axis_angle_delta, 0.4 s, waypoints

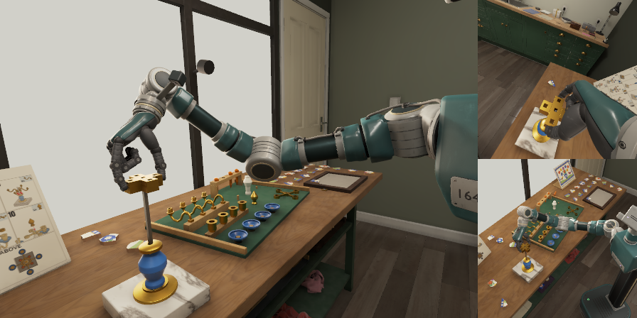R 621 -282 274, -17 30 -94, 88 47 -1, 41, tips 15 8 124, 15 85 125, 6 44 63, -10 42 56, -22 41 51. Base. Camera 609 242 399, -33 -93 -19, -94 34 -4

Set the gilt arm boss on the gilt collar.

position: 0.0 0.0 -1.1; rotation: 0.57 0.31 -0.76 0.6; gripper: 2.6; thumb: 0.2 2.8 -0.4; index: 0.3 -2.8 -0.4; middle: 0.0 0.0 0.0; ring: 0.0 0.0 0.1; little: 0.1 -0.1 0.1
base: 0.0 0.0 0.0
